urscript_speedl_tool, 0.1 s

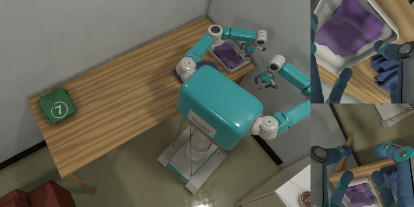R 655 1297 826, 0 100 0, -84 0 54, 42, tips 0 -28 124, 28 0 123, 0 28 123, -28 0 123. L 627 1382 1150, -15 96 25, 49 29 -82, 46, tips 0 29 124, 75 0 122, 0 -30 123, -75 0 123. Base. Camera 2351, 0 88 47, 100 0 0

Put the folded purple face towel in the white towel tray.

speedl(in_tool([0.000, 0.000, 0.000, 0.00, 0.00, 0.00]), a=5) # right
rq_move(169) # right
set_thumb([0.000, 0.000, 0.000]) # right
set_index([0.000, 0.000, 0.000]) # right
set_middle([0.000, 0.000, 0.000]) # right
set_ring([0.000, 0.000, 0.000]) # right
speedl(in_tool([0.004, -0.014, 0.026, -0.12, 0.01, 0.00]), a=5) # left
rq_move(163) # left
set_thumb([0.000, 0.000, 0.000]) # left
set_index([0.000, 0.000, 0.000]) # left
set_middle([0.000, 0.000, 0.000]) # left
set_ring([0.000, 0.000, 0.000]) # left
set_base([0.000, 0.000, 0.00])
